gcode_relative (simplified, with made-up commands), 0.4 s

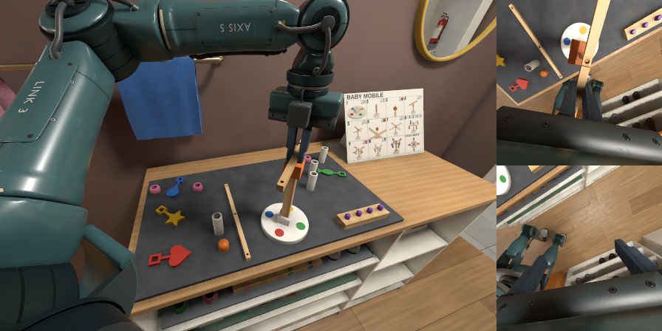R 399 -286 1200, 7 4 -100, 50 -86 0, 110. L 432 108 1124, 1 0 -100, 4 -100 0, 11. Base. Head 28 36. Camera 107 42 1326, 72 38 -58, 47 -88 0

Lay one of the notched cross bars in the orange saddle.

T2 G91 G1 X-1.2 Y5.6 Z-11.3 A0.0 B0.0 C0.0 S0.0
